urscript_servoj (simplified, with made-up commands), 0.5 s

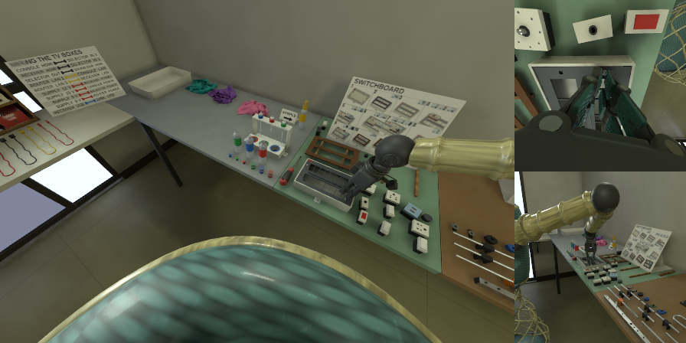R joints 125 52 46 132 -84 -58 12, 560 -192 57, 6 12 -99, -85 53 1, 8. Torso joints 579. Base. Camera 122 23 603, 60 20 -77, 31 -95 0
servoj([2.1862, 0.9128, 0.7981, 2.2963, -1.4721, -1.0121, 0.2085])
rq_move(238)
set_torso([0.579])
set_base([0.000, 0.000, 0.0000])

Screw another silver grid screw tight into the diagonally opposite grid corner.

servoj([2.2019, 0.9016, 0.7797, 2.3030, -1.5144, -1.0131, 0.4764])
rq_move(255)
set_base([0.000, 0.000, 0.0002])
